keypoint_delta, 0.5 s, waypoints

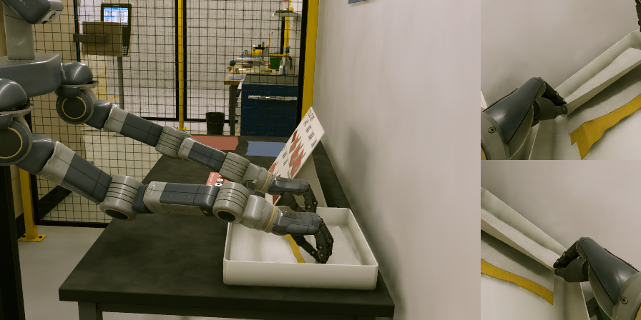R 191 498 1014, 49 87 0, 87 -49 0, 0, tips 13 40 125, 22 49 125, 4 52 126, -13 47 122, -27 49 109. L 194 499 1229, 50 87 -4, -86 50 7, 0, tips 15 -41 126, 20 -53 126, 3 -47 126, -13 -47 122, -28 -49 109. Base. Camera 554, 1 27 96, 100 -2 0

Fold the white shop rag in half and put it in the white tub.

R492509501507496500506495500t504517494i498491496m501494497r500500500l500500500 L491509499507496501506495501t502480494i499514495m501505497r500500500l500500500 B500500500
